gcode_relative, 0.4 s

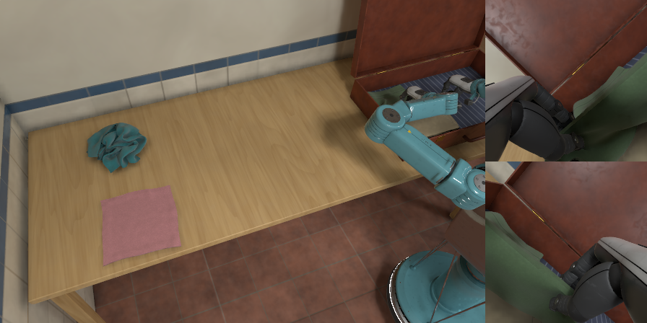R 579 -97 130, 31 0 -95, 95 1 31, 4, tips 15 32 124, 21 50 126, 5 52 127. L 578 89 129, 31 0 -95, -95 -1 -31, 3, tips 16 -31 125, 22 -49 125, 4 -50 127. Base. Camera -222 1056 1115, 59 -21 -78, -34 -94 0

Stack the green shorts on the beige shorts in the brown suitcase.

T1 G91 G1 X-25.7 Y0.0 Z-30.3 A0.1 B1.6 C0.0 S0.0
T2 G91 G1 X-25.9 Y0.1 Z-30.9 A0.1 B1.8 C0.1 S0.0
